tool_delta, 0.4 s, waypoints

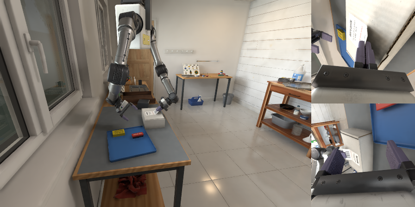R -172 458 995, 75 66 -2, -64 73 -24, 94. L 26 497 1165, -78 61 -15, 60 79 11, 0. Base. Camera 605, 1 35 94, 100 -2 0

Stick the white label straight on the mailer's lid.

R500500500 L500502502500500500512 B500500500
